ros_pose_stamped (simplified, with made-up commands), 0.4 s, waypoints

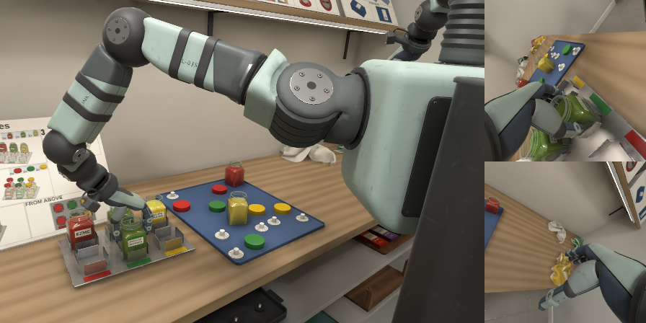R 462 -103 396, 0 0 -100, 100 0 0, 81, tips 13 -10 103, 18 89 104, 3 90 105, -11 90 102. L 249 522 63, 0 0 -100, -55 84 0, 48, tips 13 -8 105, 17 -69 106, 3 -69 105, -11 -70 102. Base. Camera -428 333 485, 94 -6 -33, -4 -100 7
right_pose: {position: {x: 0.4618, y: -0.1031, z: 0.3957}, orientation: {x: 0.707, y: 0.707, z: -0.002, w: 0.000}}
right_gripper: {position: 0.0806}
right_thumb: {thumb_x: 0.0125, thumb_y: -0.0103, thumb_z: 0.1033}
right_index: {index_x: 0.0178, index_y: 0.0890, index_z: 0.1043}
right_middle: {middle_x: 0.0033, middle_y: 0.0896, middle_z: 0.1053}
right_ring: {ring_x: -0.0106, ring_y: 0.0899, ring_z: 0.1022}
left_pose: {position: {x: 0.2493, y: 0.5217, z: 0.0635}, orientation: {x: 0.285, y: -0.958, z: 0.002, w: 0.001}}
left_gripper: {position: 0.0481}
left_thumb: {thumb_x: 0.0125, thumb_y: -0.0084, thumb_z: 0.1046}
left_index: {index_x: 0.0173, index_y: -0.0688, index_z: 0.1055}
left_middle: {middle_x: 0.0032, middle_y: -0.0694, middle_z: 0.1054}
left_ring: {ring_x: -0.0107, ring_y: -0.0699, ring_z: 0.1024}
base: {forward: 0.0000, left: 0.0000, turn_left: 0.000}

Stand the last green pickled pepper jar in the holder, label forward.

left_pose: {position: {x: 0.2491, y: 0.5213, z: 0.0662}, orientation: {x: 0.285, y: -0.958, z: 0.002, w: 0.001}}
left_gripper: {position: 0.0503}
left_thumb: {thumb_x: 0.0126, thumb_y: -0.0073, thumb_z: 0.1046}
left_index: {index_x: 0.0173, index_y: -0.0698, index_z: 0.1055}
left_middle: {middle_x: 0.0031, middle_y: -0.0704, middle_z: 0.1054}
left_ring: {ring_x: -0.0108, ring_y: -0.0709, ring_z: 0.1024}
base: {forward: 0.0001, left: 0.0001, turn_left: 0.000}
